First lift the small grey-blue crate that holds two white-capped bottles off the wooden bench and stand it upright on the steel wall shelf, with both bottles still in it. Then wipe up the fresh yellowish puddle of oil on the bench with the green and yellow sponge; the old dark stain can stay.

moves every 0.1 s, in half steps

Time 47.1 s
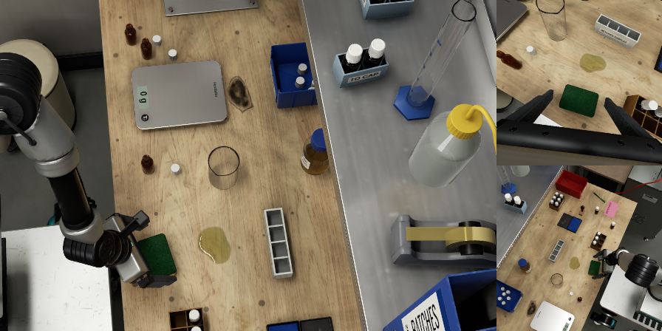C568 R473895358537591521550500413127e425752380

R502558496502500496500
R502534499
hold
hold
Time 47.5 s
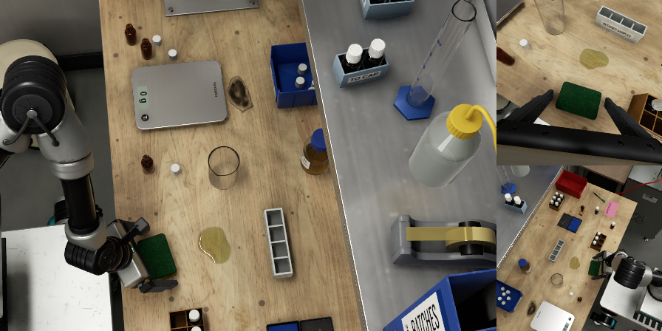C568 R473901357538590522550500413127e432761384

R498502501500500500460
R498500501500500500460
R498500501500500500460
R500500500500500500476
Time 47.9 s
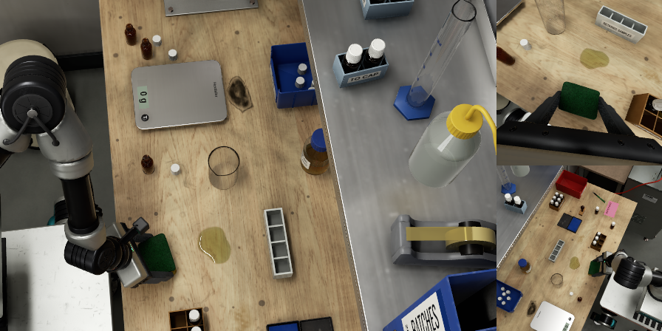C568 R473901357538590522550500413081e432761384

hold
hold
R500498500
R500490500
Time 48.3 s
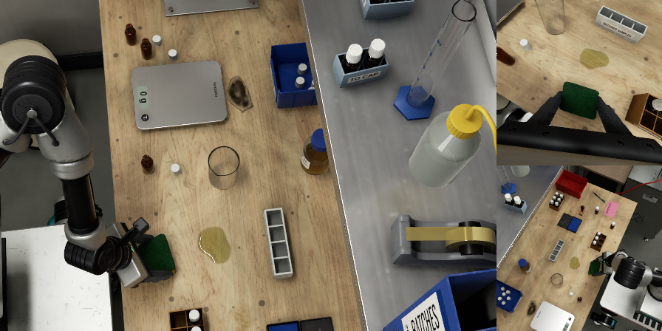C568 R473901357538590522550500413081e432761384

R506480501
R523474509
R544476518e483478492
R567484527
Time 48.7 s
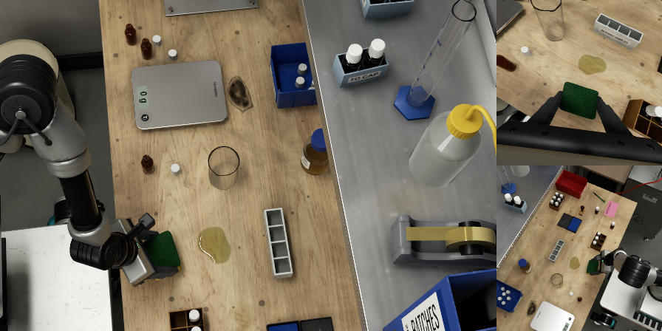C568 R477897359538590522550500413081e430757382

R577492532
R570498528
R551498521
R528500512
